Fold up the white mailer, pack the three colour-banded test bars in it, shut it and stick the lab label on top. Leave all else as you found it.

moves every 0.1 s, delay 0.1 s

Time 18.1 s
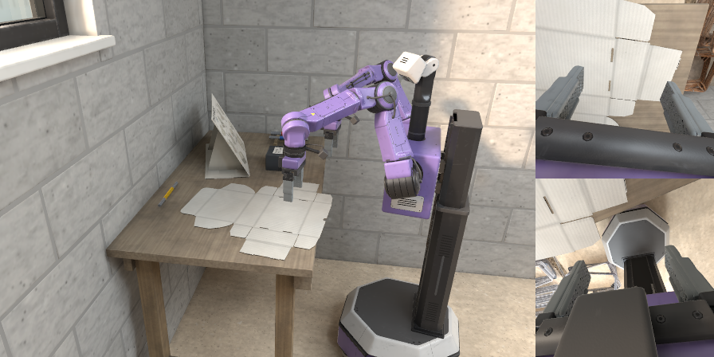C526 R561663653500600500534500594094e620598712 L519662559500600500465500406094e591595602

hold
R500498500 L500498500
R500494500e500494500 L500494500e500494500
R500487500e500486500 L500487500e500486500
R500479500e500478500 L500479500e500478500
R501472500e501474500 L501472500e501474500
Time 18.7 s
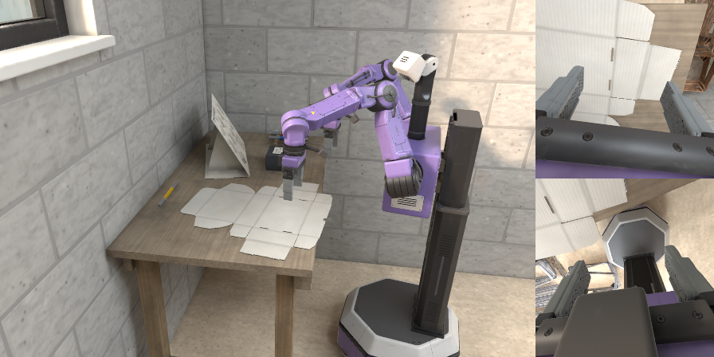C526 R561660653500600500534500594094e620595712 L519659559500600500465500406094e591591602

R501468500e502472499 L501467500e501473499
R500469500e501473499 L500468500e501473499
R500471500e500473500 L500471500e500473499
R500473500e500473500 L500473500e500473500
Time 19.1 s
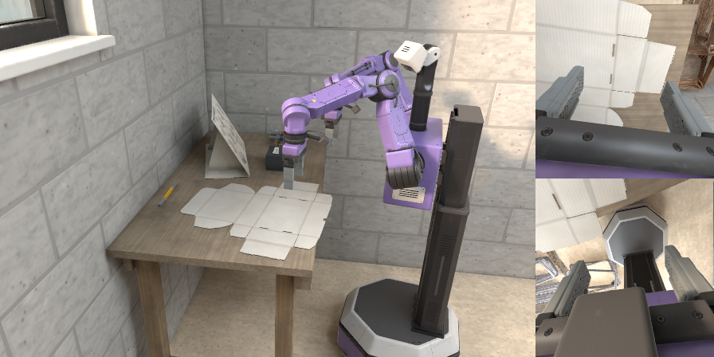C526 R561650653500600500534500594094e621586712 L519648559500600500465500406094e591582601

R500473500e500473500 L500474500e500473500
R500473500e500473500 L500473500e500473500
R500472500e500473500 L500473500e500473500
R500473500e500473500 L500473500e500473500
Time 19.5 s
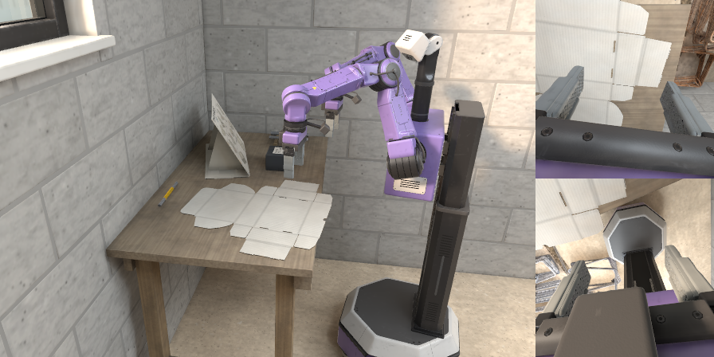C526 R561641653500600500534500594094e621577712 L519640559500600500465500406094e591573601

R500474500e500473500 L500474500e500473500
R500474500e500473500 L500474500e500473500
R500473500e500473500 L500473500e500473500
R500473500e500473500 L500473500e500473500
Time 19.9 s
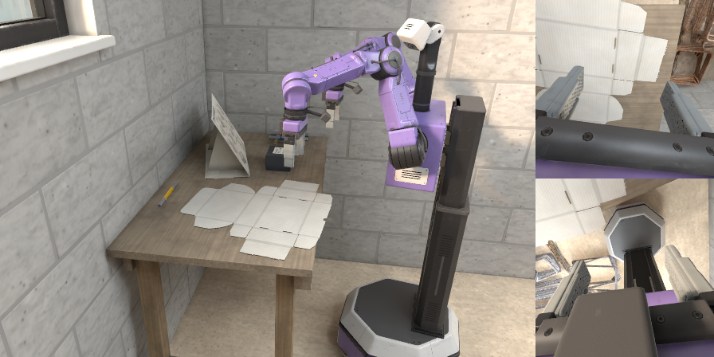C526 R561632653500600500534500594094e621568712 L519631559500600500465500406094e591564601

R500474500e500473500 L500474500e500473500
R500478500e499474501 L500478500e499474501
R500483500e498478501 L500484500e498478502
L500491500
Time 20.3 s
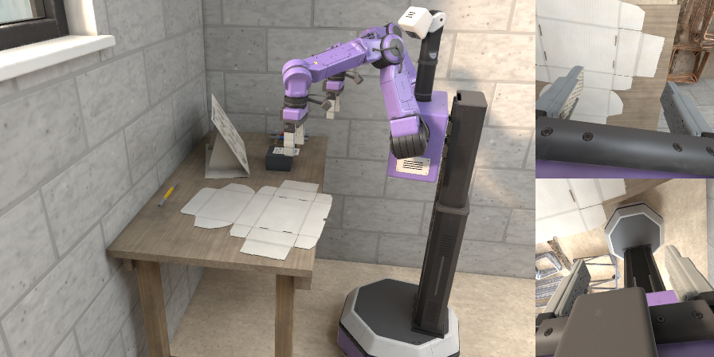C526 R561624653500600500534500594094e620559712 L519622559500600500465500406094e591556602

hold
hold
hold
Le503498496
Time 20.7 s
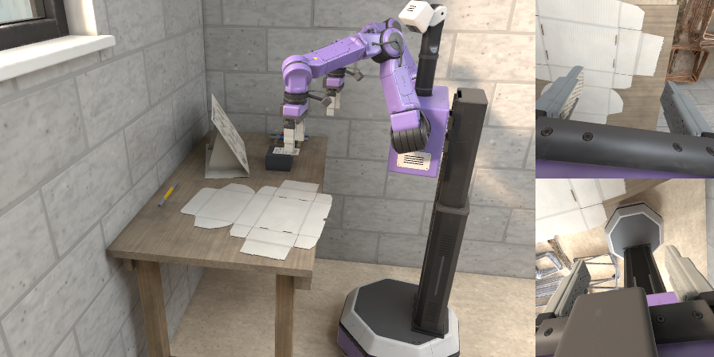C526 R561622653500600500534500594094e620558712 L519621559500600500465500406094e591554602

Le506494488
Le509492482
L500499500
hold
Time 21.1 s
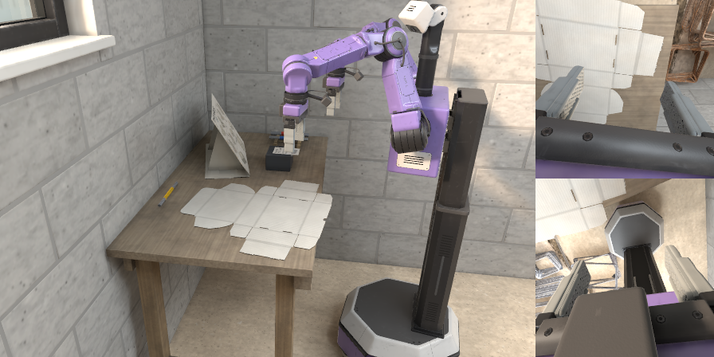C526 R561622653500600500534500594094e620558712 L519621559500600500465500406094e593552597

hold
hold
B501500502
B503500513
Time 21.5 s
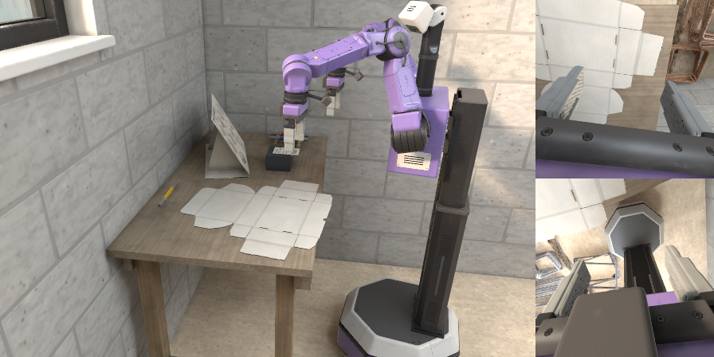C526 R561622653500600500534500594094e620558712 L519621559500600500465500406094e593552597

B507500530
L500501498 B512501548
B515501559
R498501498 L499501498 B516501563
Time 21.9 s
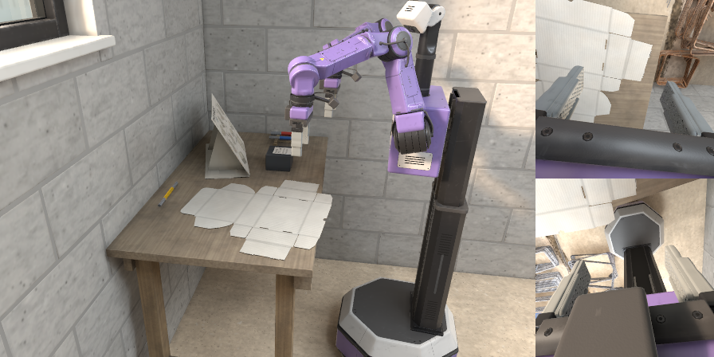C526 R555622643500600500522500597094e606558709 L525621545500600500477500403094e593552592

L500500499 B515501560
B513501551
B509500535
L501499502 B504500516
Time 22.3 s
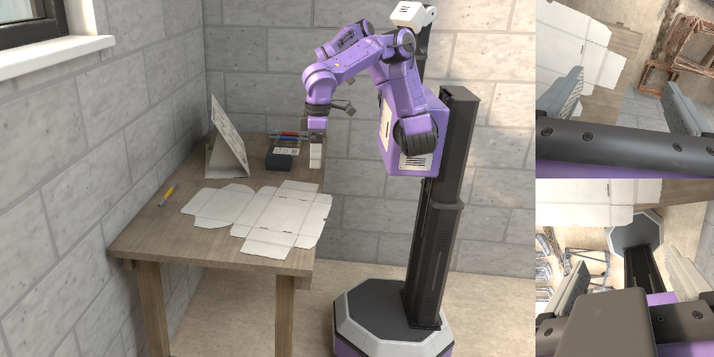C526 R548622630500600500508500600094e589558703 L533621529500600500492500400094e594552585

R501499502 L500499503
hold
R501499502
hold
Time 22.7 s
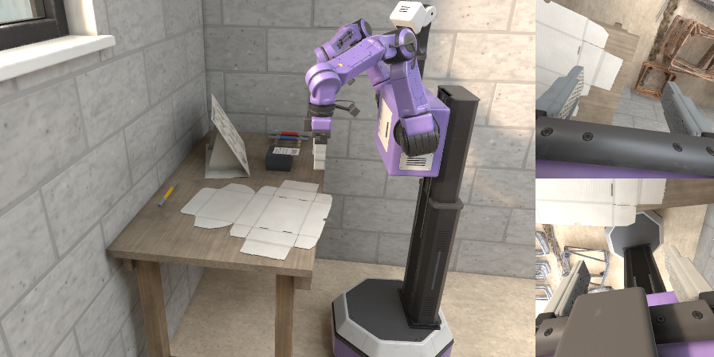C526 R549622630500600500507500600094e589558703 L534621529500600500493500400094e594552585

hold
hold
hold
hold
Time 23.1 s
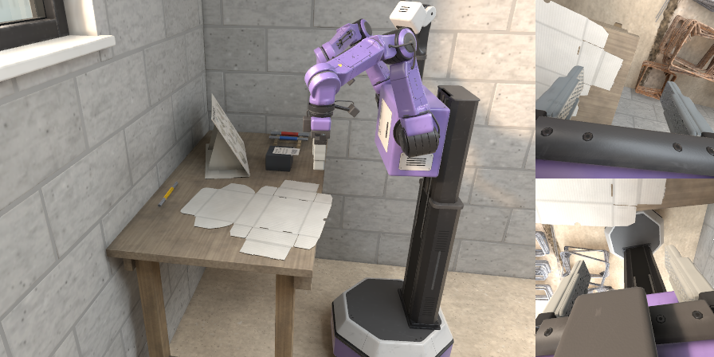C526 R548622630500600500507500600094e589558703 L534621529500600500493500400094e594552585

L500500501
L498503501500501498500
L495509504499503495500e493502497
L491516507498506492500e487503493
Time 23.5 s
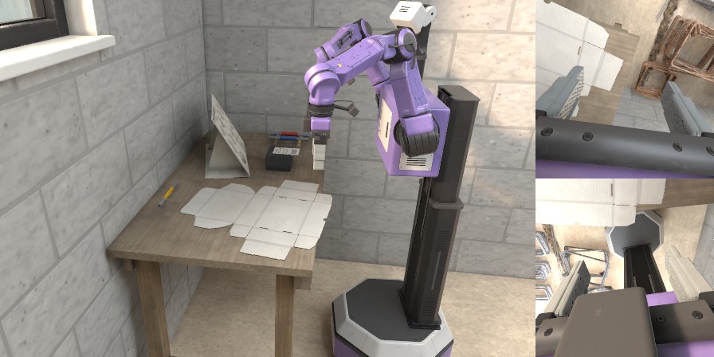C526 R548622630500600500507500600094e589558703 L533622529502600500492500400094e593552585

L486525512498509488500e482505490
L482533516497513485500e475508487
L477540521496516483500e469511484
L474546526496519482500e465515482
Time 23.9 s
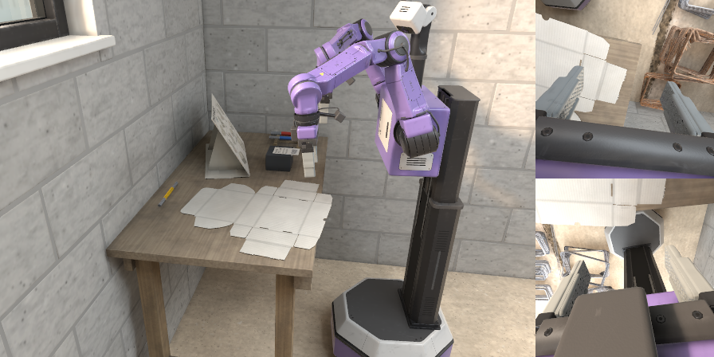C526 R548622630500600500507500600094e589558703 L528632534518598495478499402094e586555581

L471551531496521483500e461519479
L469556537497522484500e459524476
L466558542498523487500e458529474
L464559547500523490500e458534472
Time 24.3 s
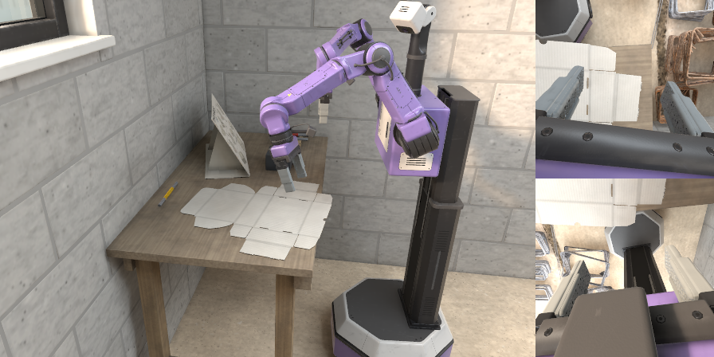C526 R548622630500600500507500600094e589558703 L518649545534593484455502411094e572562574

L462557550502522495500e460539471
L461553552504519499500e462543469
L459547551506515504500e466545468
L457540546508511508500e471547467
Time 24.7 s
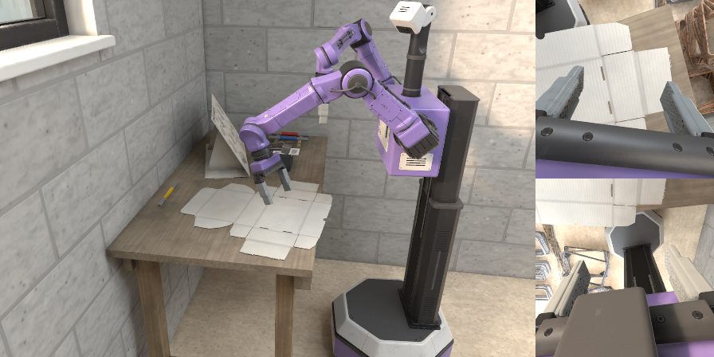C526 R548622630500600500507500600094e589558703 L505668562534591479435507424094e558576564

L455533538509505511500e476549467
L454526527510499513500e481549467
L454520513510493514500e487548467
L455515498509488515500e492546466
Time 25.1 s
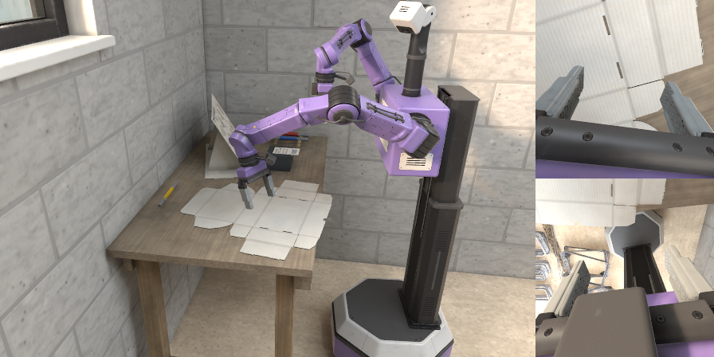C526 R548622630500600500507500600094e589558703 L490677573522597488433506426094e551593554

L458512484507485514500e496543469
L462510472505482513500e500539471
L468509462504481512500e502535472
L474509457503480510500e504531475
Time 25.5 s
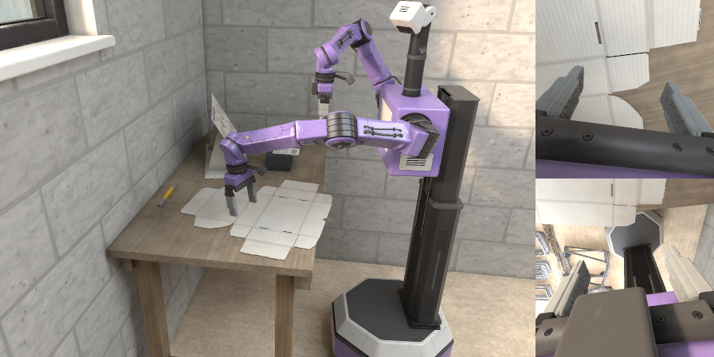C526 R548622630500600500507500600094e589558703 L477681566509600497447503415094e550607545

L480509456502481508500e507526478
L486508458501483506500e507521482
L491506464500486505500e506514485
L494504473500490503500e504510491
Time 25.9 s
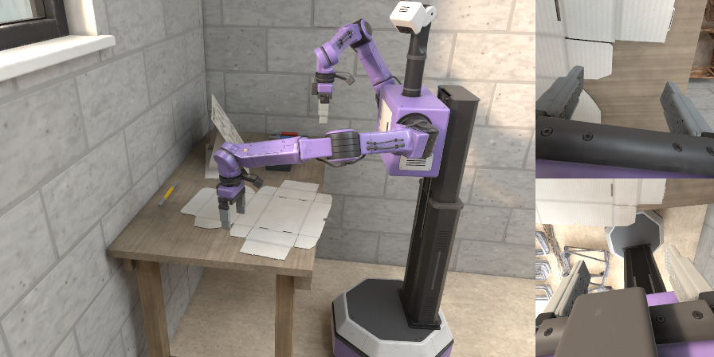C526 R548622630500600500507500600094e589558703 L471684552502600500465501406094e552614538

L497502484e504506494
hold
L500501498499499501500
L500500500
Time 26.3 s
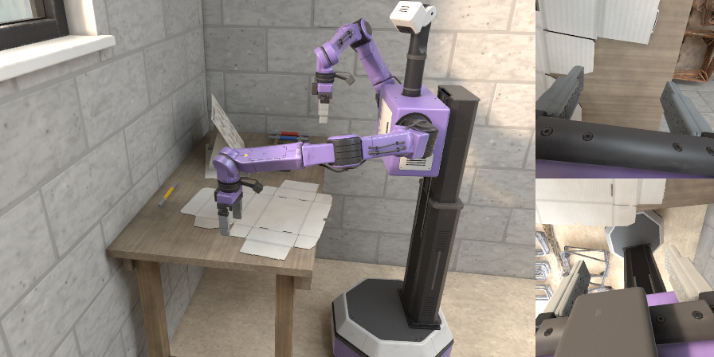C526 R548622630500600500507500600094e589558703 L470685548500600500470500405094e552616537

hold
hold
hold
R497501501
R489506504499501500500e492506504
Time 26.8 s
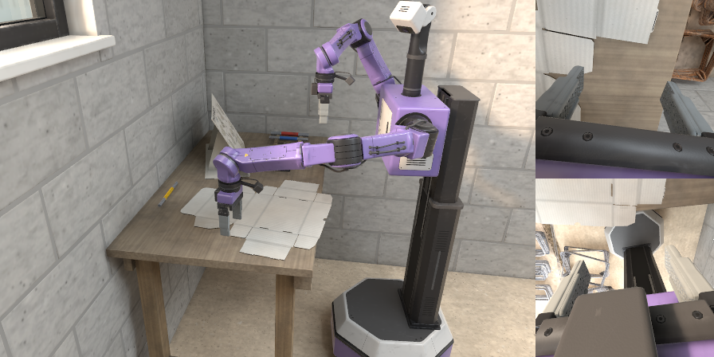C526 R548622630500600500507500600094e589558703 L470685548500600500470500405094e552616536

R475514509498503500500e483514509
R458526517496505501500e472523516
R444540525496507501500e464533521
R435556535496508501500e459542526
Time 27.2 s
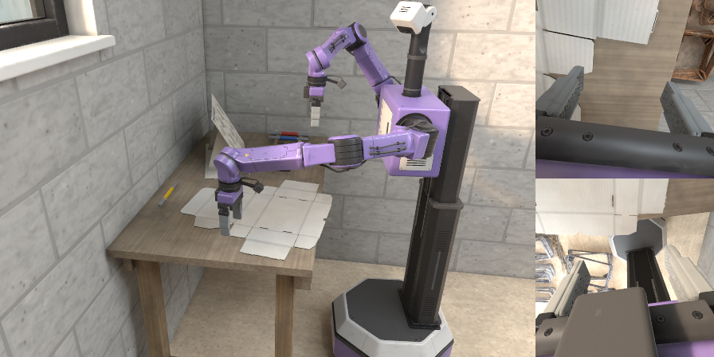C526 R537629634500600497512503599094e581564707 L470684548500600500470500405094e552616536

R433572543497509501500e457552528
R437585550499510500500e461558530
R446593555501510500500e466562529
R458595556503509500500e474560527 L500500500
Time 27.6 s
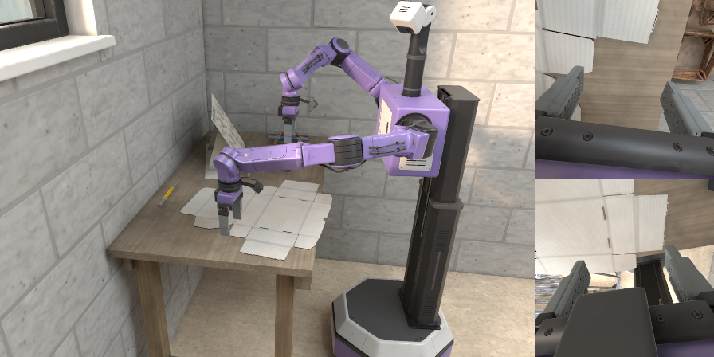C526 R516655650500600495522505597094e567582716 L470685548500600500470500405094e552616536

R471588552504507500500e482554523
R483574544504505500500e489544519
R491554532503503500500e494532514
R496531519502502501500
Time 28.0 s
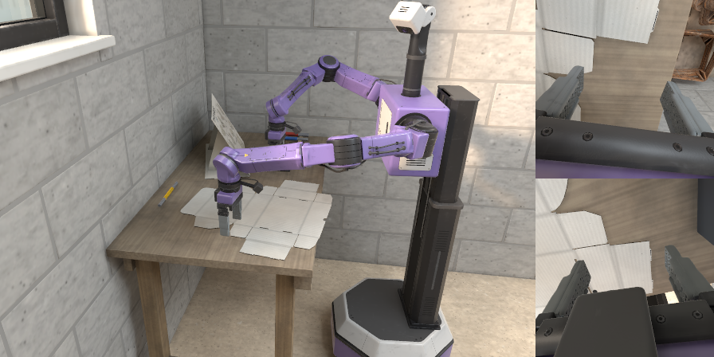C526 R508681665501600499529501596094e562598723 L470685548500600500470500405094e552616536

hold
R500504503
hold
hold
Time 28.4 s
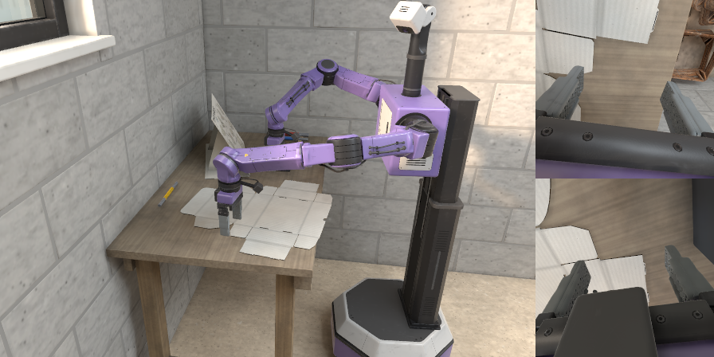C526 R508685667500600500530500595094e562600724 L470685548500600500470500405094e552616537

hold
R499518498500500500461 L501519503501500500461
R498536497 L501536504
R499547496e489525490 L501547504
R498543497e491524492 L500544503
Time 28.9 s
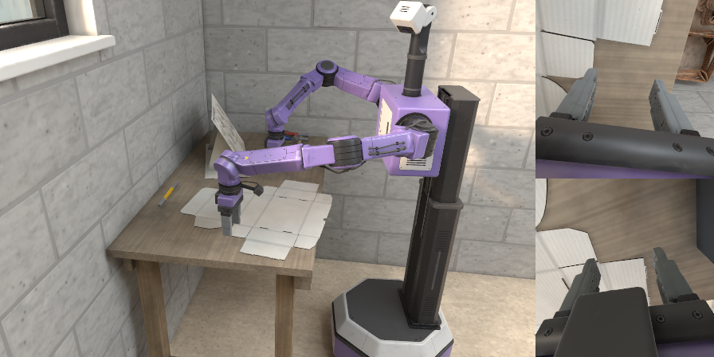C526 R508691667500600500530500595055e560604722 L471691549500600500470500405055e551620538

R499532498500500500500e494519495 L501533502
R500521499 L501521502
R501511499 L501510501
hold
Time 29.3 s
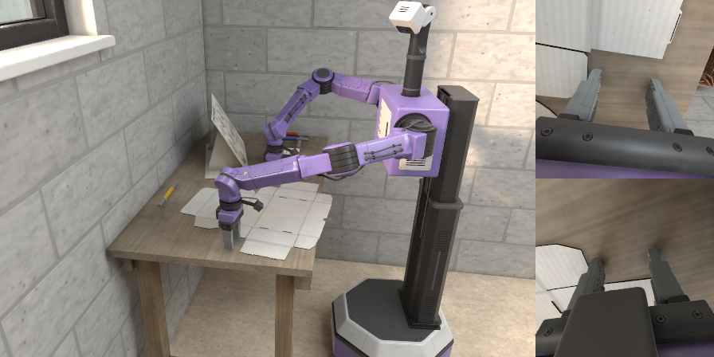C526 R507702666500600500530500595055e558609720 L471702549500600501470501405055e551624540

L500502500
hold
hold
R499501500
R499502500
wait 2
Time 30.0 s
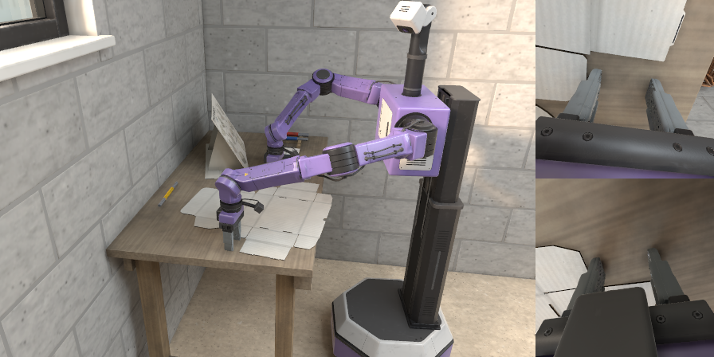C526 R507703666500600500530500595055e558610720 L471703549500600500470500405055e551624540

R497501494 L501501504
R495500489 L502501507
R495496489
R498492493
R499485497
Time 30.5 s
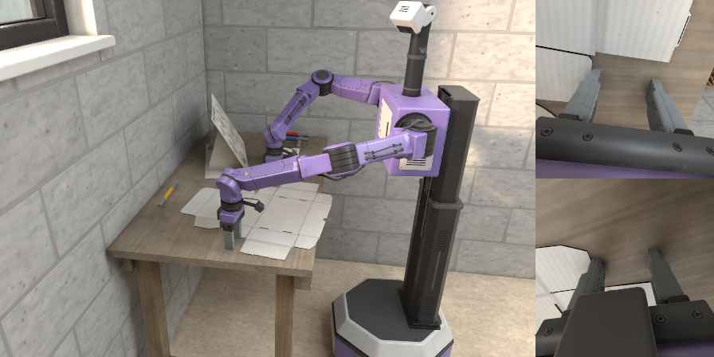C526 R506702663500600500530500595054e557609718 L471703551500600500470500405055e551623540

R499479496e502491501
R497474491e501491498
R496471486
R493470478
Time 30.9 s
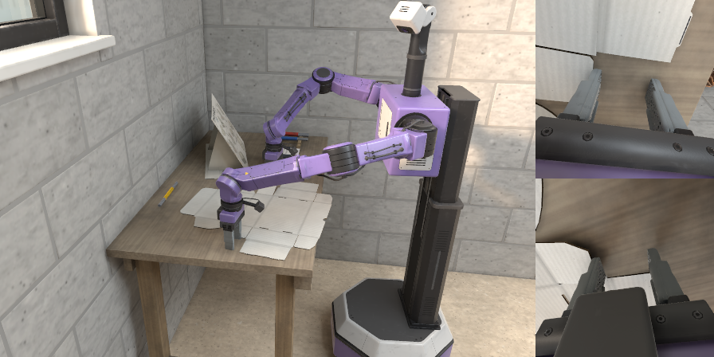C526 R505696662500600501530499595054e558606717 L471703551500600500470500405054e551624539

R492473471
R489480463
R487490457e491504463
R486504454e489514457
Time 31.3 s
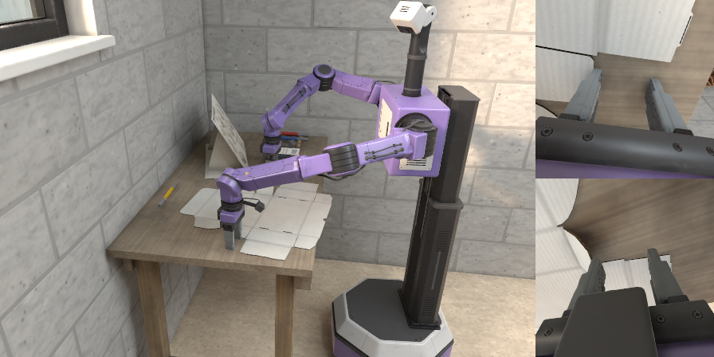C526 R503686653500600500530500595055e556604709 L471703551499600500470500404054e551624539

R486514456e490520456
R488522461e493523459
R490529468e495526463
R493533477e497527472
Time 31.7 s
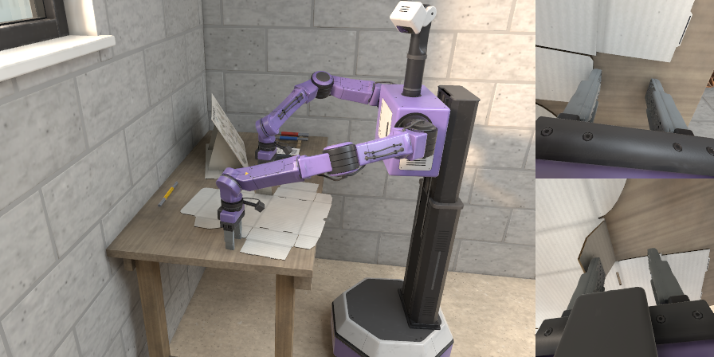C526 R498691638501600500530499595055e553611694 L471703551500600500471500404055e551623539

R496533486
R498525494
R499515498
R499506500 L500500502
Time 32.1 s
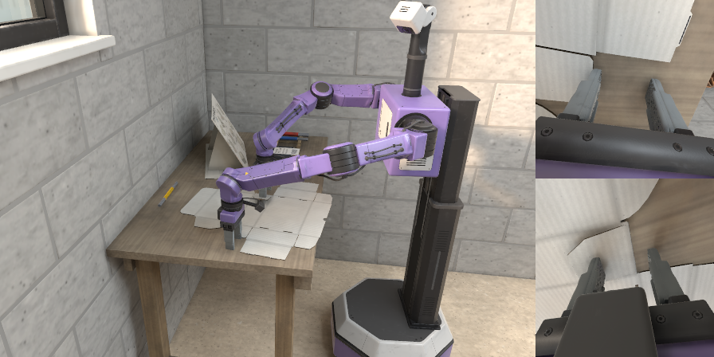C526 R497700634500600500530500595054e552617689 L471703551500600500471500404055e551624540

L500500503
L500496503
L500492503
L500485505
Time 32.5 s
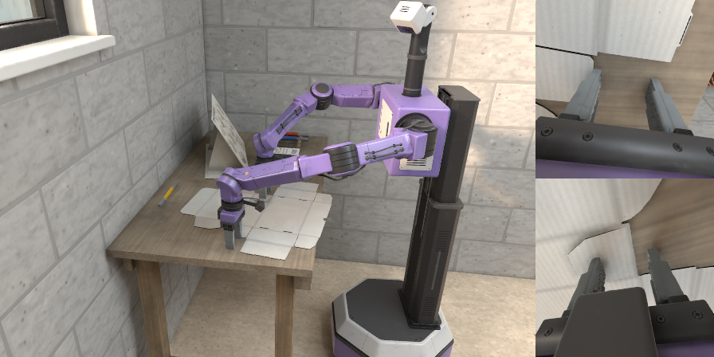C526 R497701634500600499530501595054e552617690 L471702551500600500470500404054e551623539

L501480506
L502475510
L503472515e503485494
L506471523e503485494
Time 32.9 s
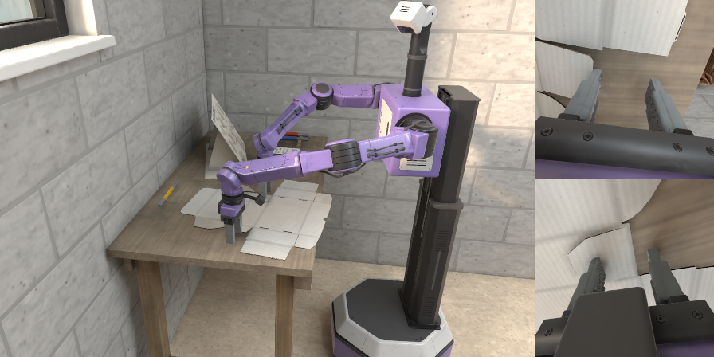C526 R497701634500600499530501595054e552617690 L472695552500600500471500404054e552618537

L508474530e503487495
L510481538
L512491544
L513504546500501499500
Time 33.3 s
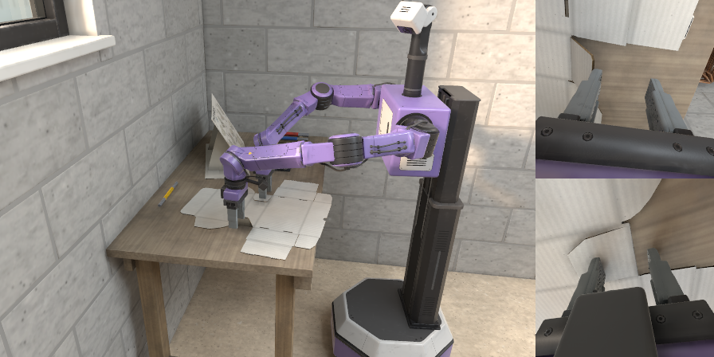C526 R497701634500600499530501595054e552617690 L475687562499600500471500404055e552614537

L513512543
L512522538
L509529531
L506534522e496515508
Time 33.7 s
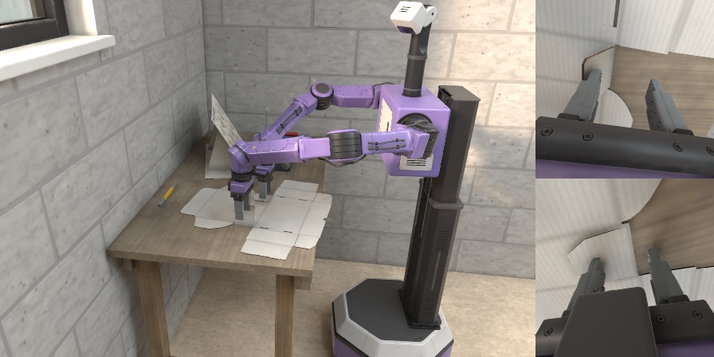C526 R497701634500600499530501595055e552617690 L479690576500600500470500405055e551614540

L504534514
L501525507
R499500501 L500511501
R500480504 L498482497
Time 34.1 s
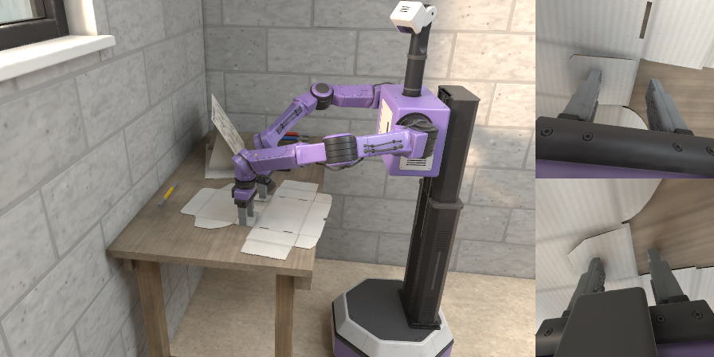C526 R497701634500600499530501595054e552617690 L481700581500600500470500405055e549618542

R502456508e502472515 L498456492
R510439514e505459527 L500438483
R522437517e508455533 L509438475
R541455516e512457538 L525456465
